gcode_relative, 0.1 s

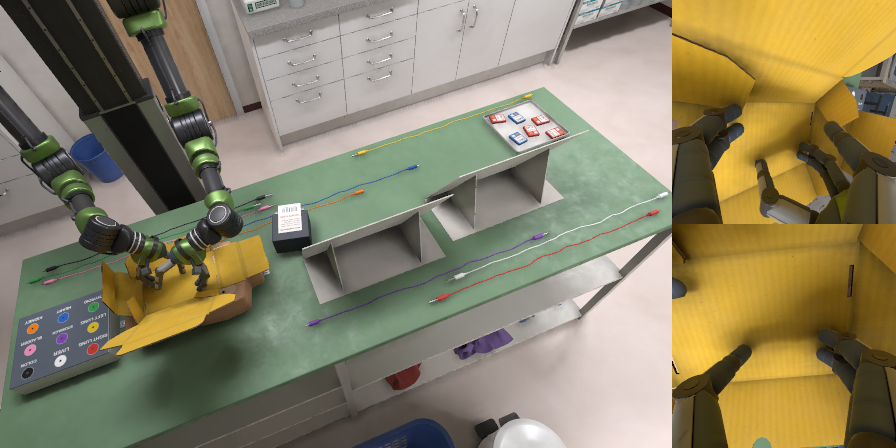R 538 -17 105, 12 -3 -99, -6 -100 2, 72, tips 0 -45 146, 12 44 146, -12 44 147. L 621 27 149, 18 -58 -79, -4 -81 59, 90, tips 0 54 146, 12 -53 147, -12 -52 147. Base. Camera 1289 302 1078, -57 17 -81, 41 91 -9

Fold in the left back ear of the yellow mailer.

T1 G91 G1 X0.0 Y0.0 Z0.0 A0.0 B0.0 C0.0 S80.4
T1 M100 (middle) 0.0 1.0 -0.1
T2 G91 G1 X-5.7 Y6.9 Z9.4 A0.0 B0.0 C0.0 S89.4
